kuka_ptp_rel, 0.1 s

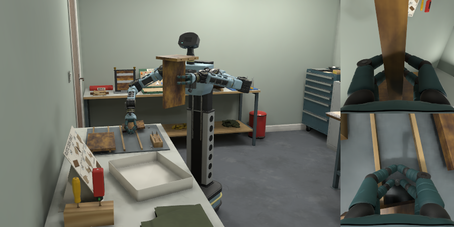R joints 42 54 -66 98 62 -43 90, 540 -186 36, 43 37 -82, 65 -76 0, 0, tips 19 -6 130, 19 7 131, -19 13 131, -19 -13 131. L joints 52 77 -42 125 18 -37 -22, 598 274 459, 99 -17 0, 17 99 0, 8, tips 19 9 130, 19 -16 130, -19 -16 130, -19 9 130. Torso joints 733. Base. Camera 2234 1468 759, -77 -59 -24, -61 80 0

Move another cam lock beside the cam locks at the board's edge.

L: GRIP(0.0)
